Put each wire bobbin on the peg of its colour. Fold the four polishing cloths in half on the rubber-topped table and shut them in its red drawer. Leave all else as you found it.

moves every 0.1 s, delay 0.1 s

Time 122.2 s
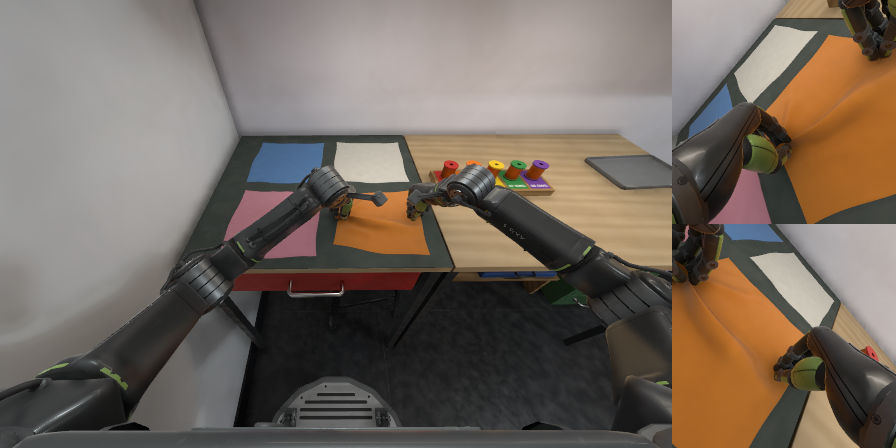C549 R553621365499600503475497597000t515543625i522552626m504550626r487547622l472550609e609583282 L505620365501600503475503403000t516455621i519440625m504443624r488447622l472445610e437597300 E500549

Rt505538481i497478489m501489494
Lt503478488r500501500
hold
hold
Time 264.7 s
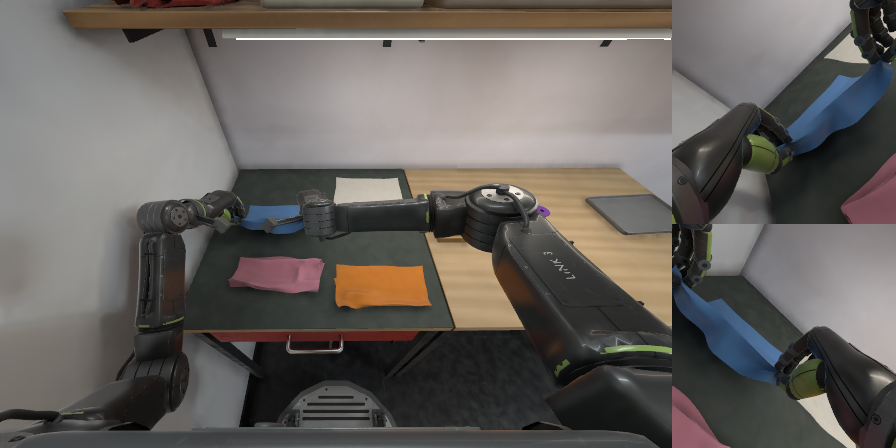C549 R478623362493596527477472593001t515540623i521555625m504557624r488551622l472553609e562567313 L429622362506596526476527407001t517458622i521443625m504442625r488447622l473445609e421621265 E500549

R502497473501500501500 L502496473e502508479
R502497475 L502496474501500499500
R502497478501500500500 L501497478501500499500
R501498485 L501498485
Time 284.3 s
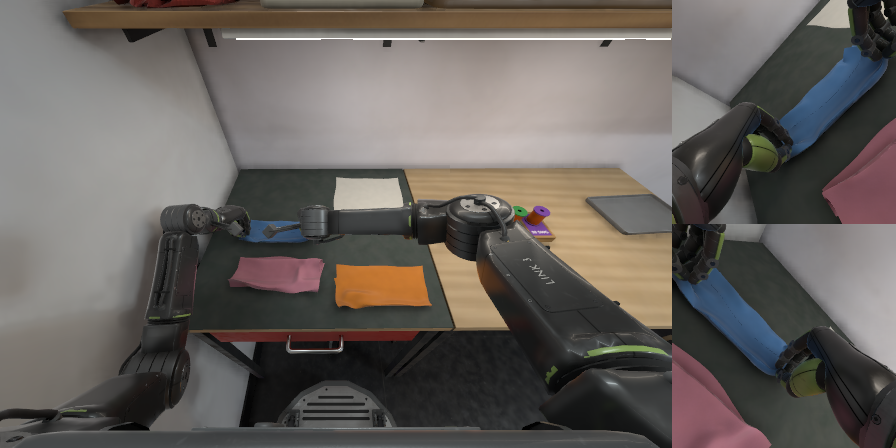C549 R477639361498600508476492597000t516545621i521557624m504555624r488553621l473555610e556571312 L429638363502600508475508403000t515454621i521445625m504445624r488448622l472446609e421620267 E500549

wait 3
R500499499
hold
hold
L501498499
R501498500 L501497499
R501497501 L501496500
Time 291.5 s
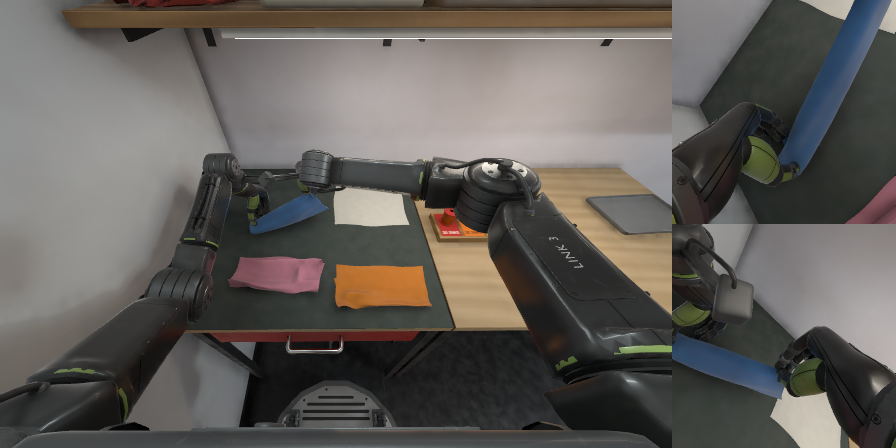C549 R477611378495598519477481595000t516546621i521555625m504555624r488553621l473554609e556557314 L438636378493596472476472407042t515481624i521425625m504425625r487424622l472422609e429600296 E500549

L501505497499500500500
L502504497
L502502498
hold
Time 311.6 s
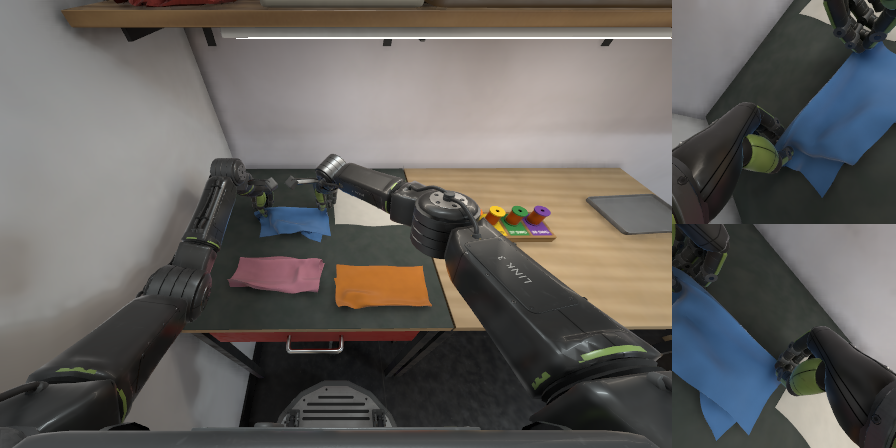C549 R487637388502600490476510596000t516547621i521556625m504555625r488552621l473553609e540569311 L442639386495598483475482405000t516458623i521443626m504444625r487449622l472447609e429599297 E500549

R502505502500500499500 L500502501
R502502499 L501500500500500501500
L501499499
hold
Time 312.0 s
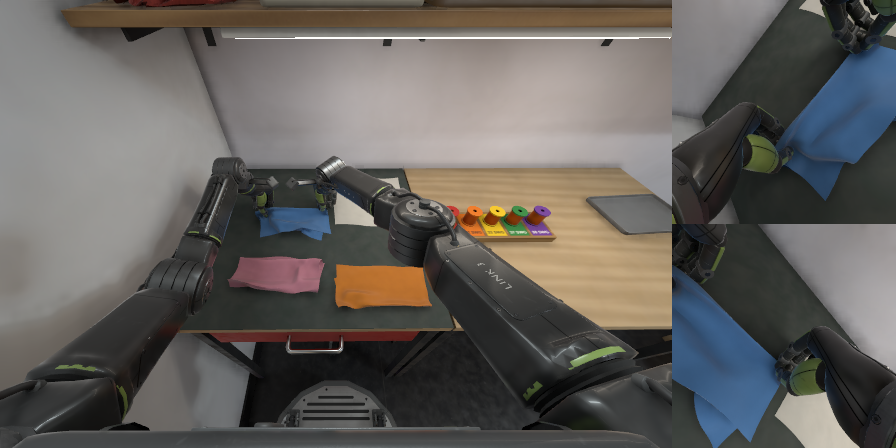C549 R487640391503599490476510596000t516547621i521556625m504555625r488552621l473553609e532571308 L442640387495598481475480405000t516458623i521443626m504444625r487449622l472447609e430597298 E500549

hold
hold
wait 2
R502497496
hold
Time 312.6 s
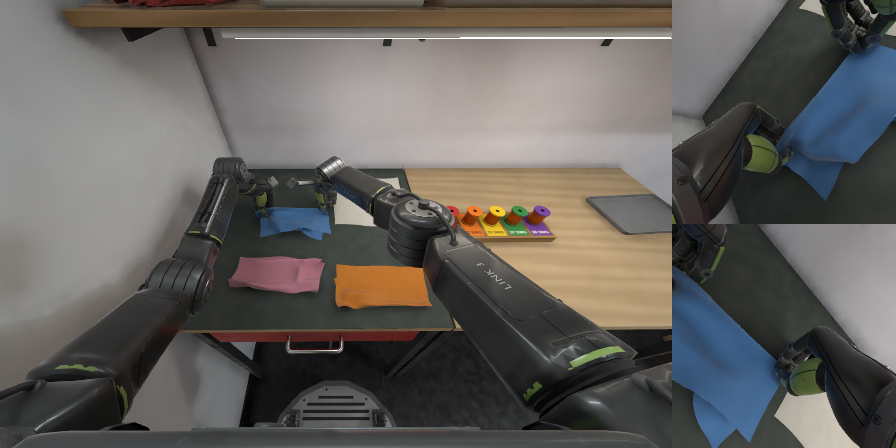C549 R487640391503599490476510596000t516547621i521556625m504555625r488552621l473553609e532571308 L442640387495598481475480405000t516458623i521443626m504444625r487449622l472447609e430597298 E500549

hold
hold
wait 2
Rt500501500i499496498m500499499r500501500l500502500 Lt500494498i499506498m500502499r500498500l500499500
Rt499494502i500500499m500501500r500505500l500505500 Lt499501500i500502499m500500499r500495500l500495500
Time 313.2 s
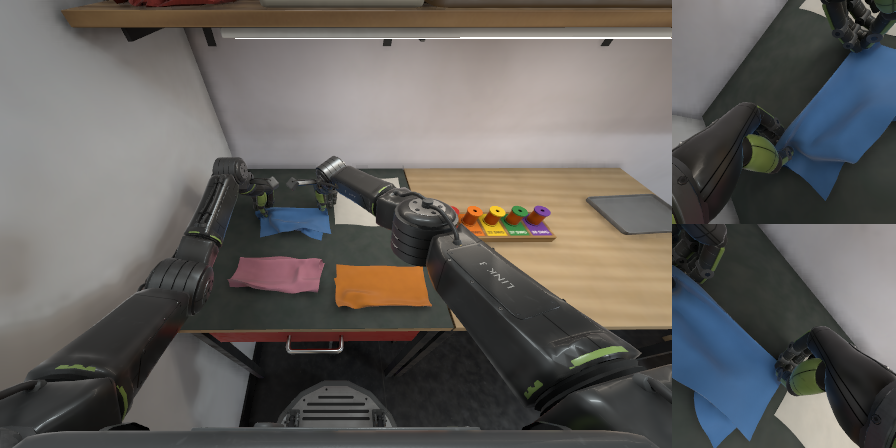C549 R487640390503599490476510596000t516547621i521556625m504555625r488552621l473553609e533571309 L442640387495598481475480405000t516458623i521443626m504444625r487449622l472447609e430597298 E500549

Rt499489503i500502500m500503500r500507500l499507500 Lt499506502i500499500m500498500r500492500l500494500
Rt499488503i500502500m500503500l500506500 Lt499507502l500494500
Rt499490502i500502501m500503500 Lt499507501i500498500l500496500
Rt500492501i500506501m500506501r500505500l500505500 Lt500507500i500495500m500495500r500495500l500494500
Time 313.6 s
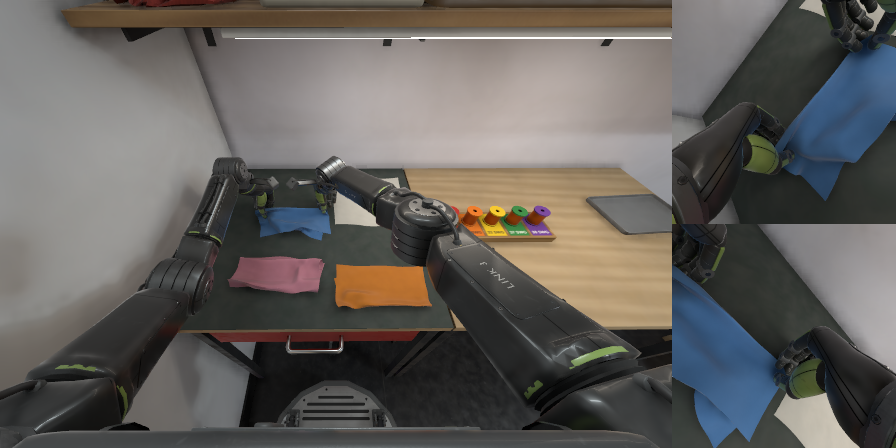C549 R487640390503599490476510596006t515537624i521558625m504558625r488558621l472560609e533571309 L441640387495598481475480405007t515464625i521442626m504442625r487442622l472441609e430597298 E500549

Rt500496500i500506500m500506500
R501497497i500506500 Lt500503500i500497500
Ri500501500m500501500
Rt500496500i500503500m500503500r500505500l500505500 Lt500504500i500496500m500496500r500495500l500495500
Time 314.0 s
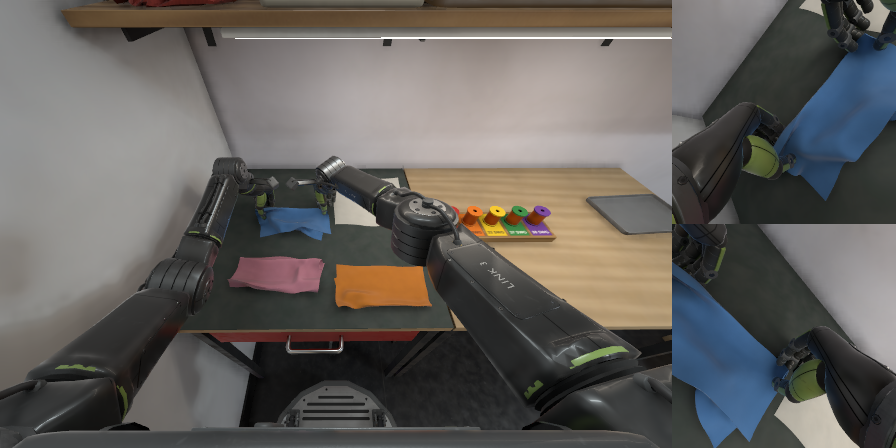C549 R487640390503599490476510596017t515532624i521564625m504564625r488562621l472564609e533571309 L441640387495598481475480405016t515469624i521438625m504438625r487438622l472436609e430597298 E500549

L501497499
hold
R502497498 Lr500499500l500499500
Rt500495500i500504500m500504500r500504500l500504500 Lt500504500i500496500m500495500r500496500l500496500
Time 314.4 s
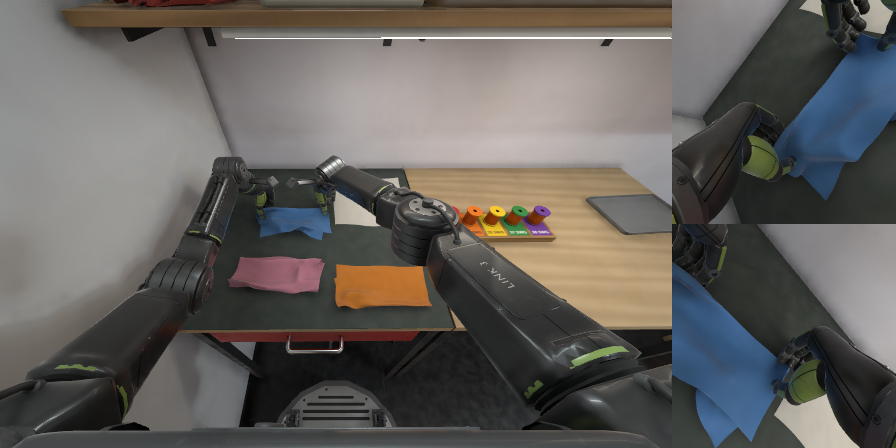C549 R487640390503599490476510596023t515528624i521566625m504566625r488567621l472569609e533571309 L441640387495598481475481405023t515472624i521434626m504434625r487433622l472431609e430596298 E500549

L501498499i500496500
Rt500495500i500505500m500505500r500505500l500505500 L501497499t500505500i500495500m500495500r500495500l500495500
R501497497t500494500i500506500m500505500r500505500l500505500 L501496500t500506500i500494500m500495500r500495500l500495500
R501496497t500495500m500505500r500505500l500505500 L501496501m500495500r500495500l500495500
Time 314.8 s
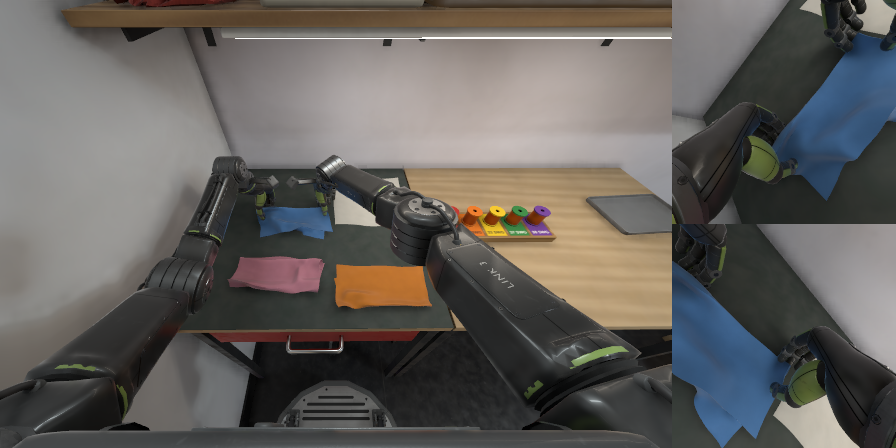C549 R487639391503599490476510596031t515524624i521570625m504570625r488571621l472573609e533570309 L441639387495598481475480405032t515476624i521430626m504429625r487429622l472427609e430596299 E500549

R502495498t500493500i500507500m500507500r500506500l500506500 L501495501t500507500i500493500m500493500r500494500l500493500
R503494498m500505500 L501494501l500495500
R502492498t500494500i500506500m500506500r500506500l500506500 L501493500501500500500t500507500i500494500m500494500r500494500l501495500
R502491498t500495500i500504500m500504500 L501492500502500499500l500496500
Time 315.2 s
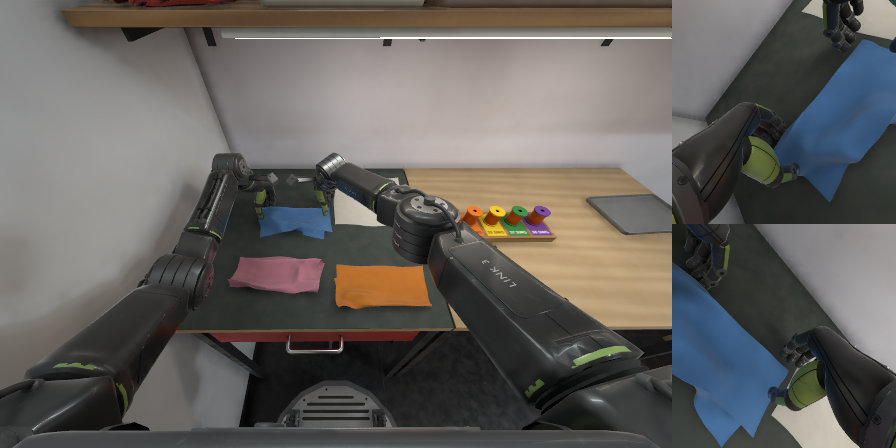C549 R487638391503599490476510596047t515516624i521578625m504578625r488578621l472580610e534570309 L442638388495598481475481405047t514484624i521422626m504422625r487422622l472419609e430595300 E500549

R501488497i500504500m500504500r500504500l500504500 L500489499505500498500t501504500i500496500m500497500r500496500l500496500
R501485497m500502500 L500485497509500498500i500498500l500498500
R501482497 L501482495510500498500
R501480496 L501480494510500498500
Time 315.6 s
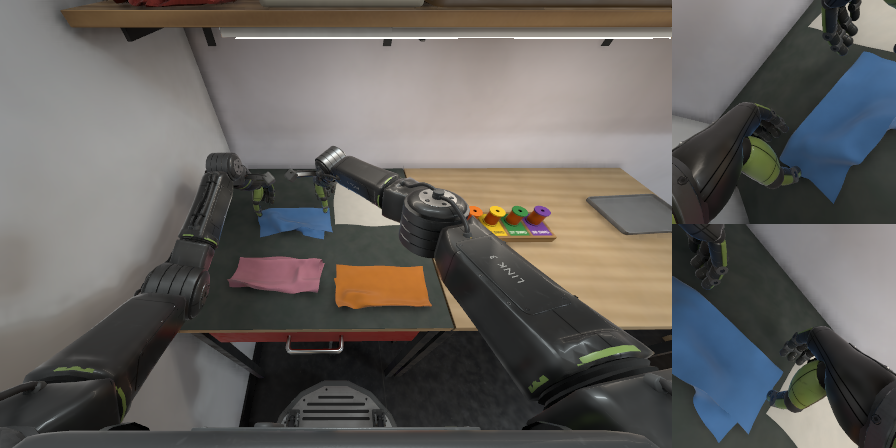C549 R487634391503599490476510596055t515512624i521582625m504582625r488582621l472585610e536567310 L441634388497599489475489404055t515488624i521418626m504418625r487418622l472415609e428598297 E500549

R502479496 L501479492509500498500
R502481496 L500481491508500498500
R501486496 L501487493505500498500
R501492497 L501493495502500499500
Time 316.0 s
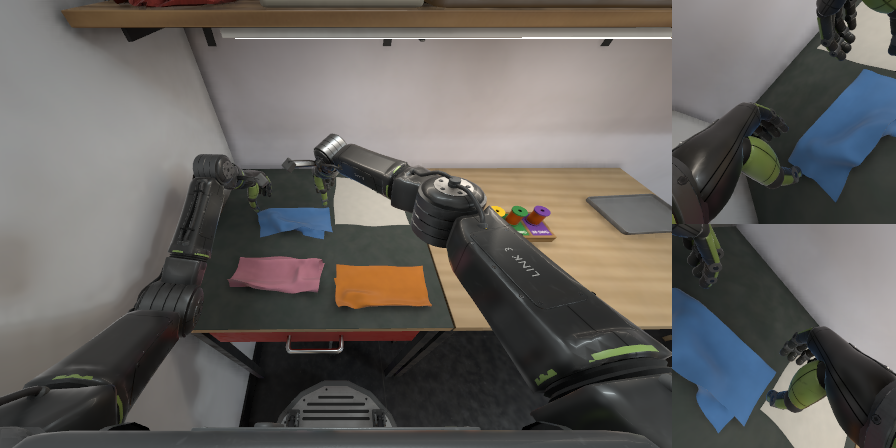C549 R487625390503600491476510597055t515512624i521582625m504582625r488583621l472585610e541563312 L441625386501600504475504403055t515488624i521418626m504418625r487418622l472415609e425604291 E500549

L501496497501500500500
hold
hold
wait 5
R501500497501500501500 L501500498
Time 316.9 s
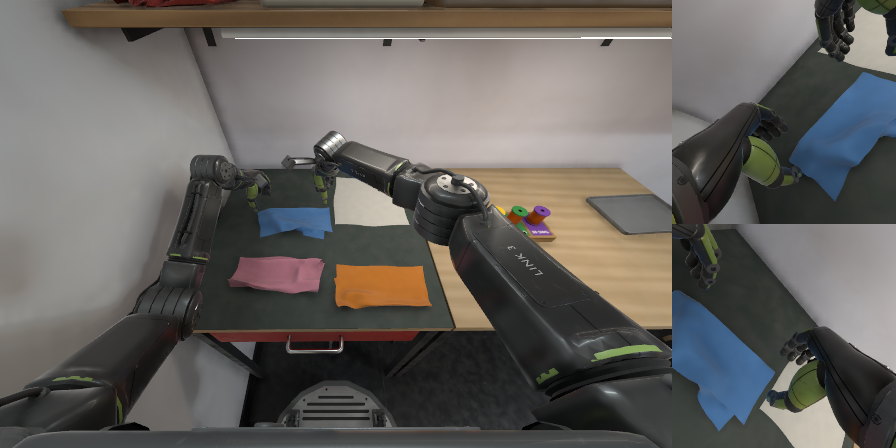C549 R487624390503599490476510596055t515512624i521582625m504582625r488583621l472585610e541562312 L442624385501600506475506403055t515488624i521418626m504418625r487418622l472415609e424605290 E500549

R502502495t500501500i500499500r500499500l500498500 L501502497t500498500i500501500r500501500l500502500
R503505493502500501500i500498500m500499500 L502505494t500499500m500501500
R503508490504500501500i500499500m500500501r500497500l500497500 L503507491m501500500r500503500l500503500
R504511487505500501500t501505500i500498500m500499500 L503509490t500495500i500502500m500501500r500502500
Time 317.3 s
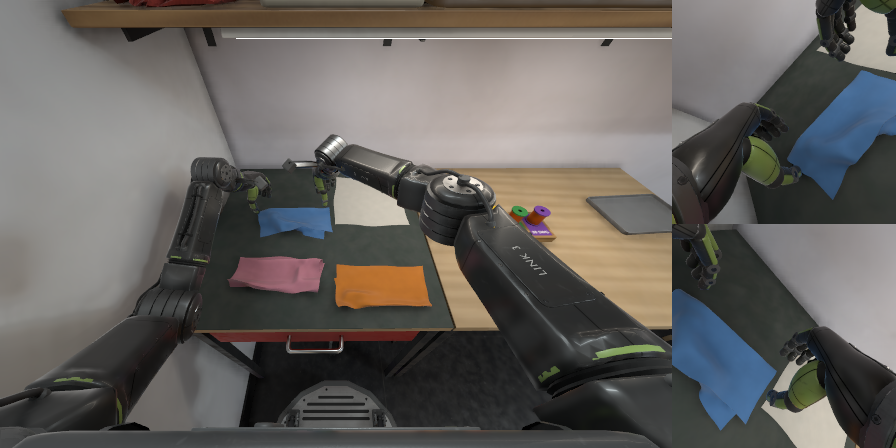C549 R487625389502600492475508597054t515512624i521582625m504582625r488582621l472583610e545563313 L442625384501600506475506403054t515487624i521418626m504418625r487418622l472417609e424606288 E500549

R504512486505500501500t500503500i500497500m500496500r500497500l500498500 L503511489501500500500t500497500i500504500m500504500r500503500l500502500
R504513486505500501500t500504500m500498500 L503512488t500496500i500502500m500501500
R503513485505500502500i500496500m500496500r500497500l500497500 L502512488i500503500m500504500r500503500l500503500
R503512486504500502500t500504500i500498500m500499500 L502512489t500496500m500501500l500502500
